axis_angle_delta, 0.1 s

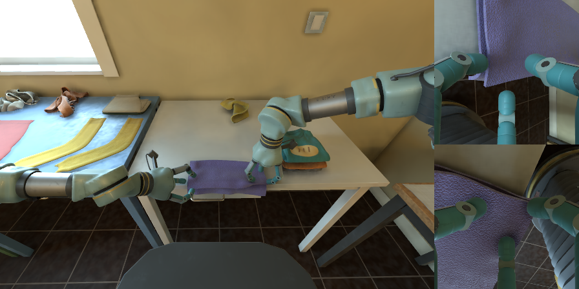R 484 -150 833, 0 1 -100, -98 17 0, 44, tips 0 -30 147, 26 15 146, -26 15 147. L 455 94 834, 50 -59 -64, 41 -49 77, 40, tips 0 28 147, 24 -14 147, -24 -14 147. Base. Head 0 41. Camera 110 0 1305, 75 0 -66, 0 -100 0

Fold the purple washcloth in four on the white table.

right position: -0.1 0.0 1.6; gripper: 4.4; thumb: 0.0 0.0 0.0; index: 0.0 0.0 0.0; middle: 0.0 0.0 0.0
left position: -0.6 0.8 0.4; gripper: 4.7; thumb: 0.0 0.6 0.0; index: 0.5 -0.3 0.0; middle: -0.5 -0.3 0.0
base: 0.0 0.0 0.0
head: 0.0 0.1
